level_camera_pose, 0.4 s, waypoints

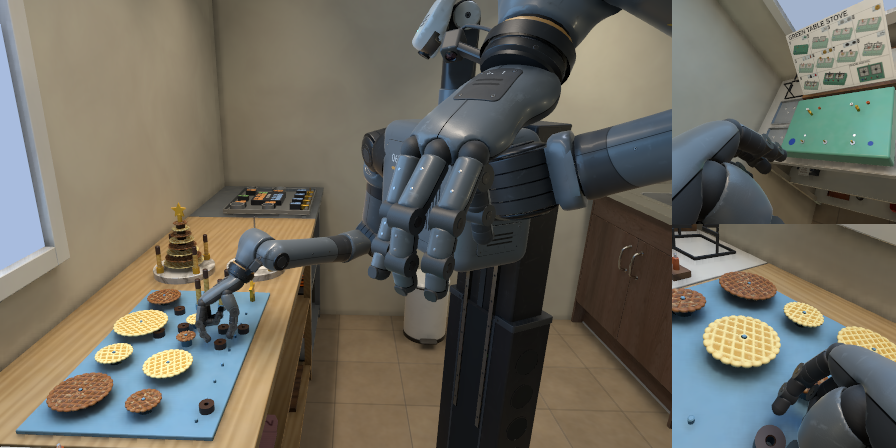R -266 556 911, 9 94 -32, -99 4 -17, 19, tips 17 22 123, 26 70 124, 6 44 74, -13 40 66. L 83 120 325, 0 100 0, 73 0 69, 96, tips 17 13 122, 29 -106 123, 6 -107 125, -18 -107 121. Base. Camera 596, 0 30 95, 100 -1 0
R433639478509594468401504483019t500500500i500500500m500500500r500500500 L521530331500600500573500569096t500500500i500500500m500500500r500500500 B500500500

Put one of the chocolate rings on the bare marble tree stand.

R434642478509594468401504483023t500497501i501504501m500500501
